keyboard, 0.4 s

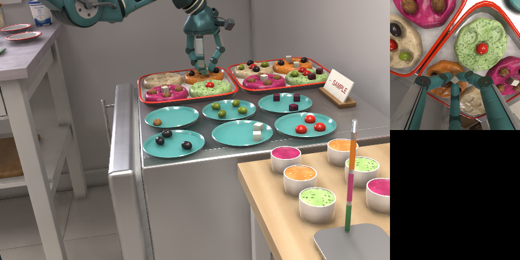R 0 337 1171, 0 100 0, -95 0 -33, 14, tips 0 -15 153, 13 7 153, -14 8 152. Base. Camera 1235, -3 41 91, 100 8 0

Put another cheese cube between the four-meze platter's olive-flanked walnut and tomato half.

> f8 s1 x14
